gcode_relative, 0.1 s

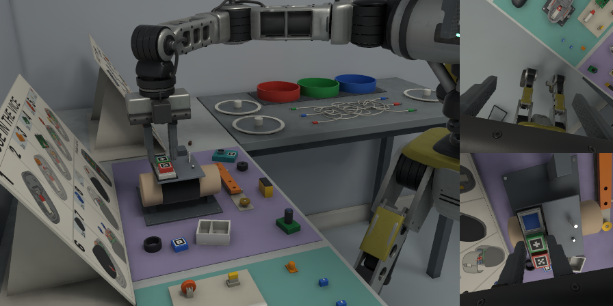R 494 -371 125, 0 0 -100, -92 40 0, 31. L 382 130 391, 0 0 -100, 0 -100 0, 110. Base. Camera 888 267 454, -61 -68 -41, -74 67 -1

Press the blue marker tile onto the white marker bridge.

T1 G91 G1 X2.4 Y5.8 Z8.6 A0.0 B0.0 C-3.9 S39.9
